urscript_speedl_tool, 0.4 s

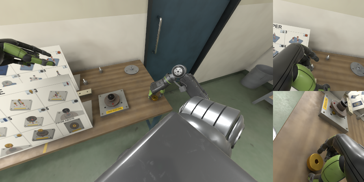R 124 501 353, -1 100 0, -99 -1 -15, 34, tips 15 13 124, 15 81 126, 6 44 74, -10 40 66, -21 39 60. L -326 185 305, 57 69 46, 63 0 -78, 40, tips 15 -9 124, 15 -85 125, 6 -43 74, -10 -40 66, -22 -39 59. Base. Head -39 51. Camera 1421, 0 78 63, 100 0 0

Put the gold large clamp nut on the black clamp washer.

speedl(in_tool([0.000, 0.000, 0.000, 0.00, 0.00, 0.00]), a=5) # right
rq_move(194) # right
set_thumb([0.000, 0.013, 0.000]) # right
set_index([0.000, -0.016, 0.000]) # right
set_middle([0.000, 0.000, 0.000]) # right
set_ring([0.000, 0.000, 0.000]) # right
set_little([0.000, 0.000, 0.000]) # right
speedl(in_tool([0.000, 0.000, 0.000, 0.00, 0.00, 0.00]), a=5) # left
rq_move(149) # left
set_thumb([0.000, 0.000, 0.000]) # left
set_index([0.000, 0.000, 0.000]) # left
set_middle([0.000, 0.000, 0.000]) # left
set_ring([0.000, 0.000, 0.000]) # left
set_little([0.000, 0.000, 0.000]) # left
set_base([0.000, 0.000, 0.000])
set_head([0.00, 0.00])
